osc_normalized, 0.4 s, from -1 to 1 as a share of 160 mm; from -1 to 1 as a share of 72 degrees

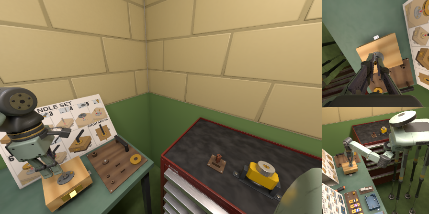R 633 110 134, 0 -1 -100, 99 -13 0, 8. Base. Camera 232 -52 475, 75 -51 -42, -57 -82 0

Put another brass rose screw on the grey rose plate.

[0.010, 0.052, -0.134, 0.002, -0.003, 0.038, 1.00, 0.000, 0.000, 0.000]
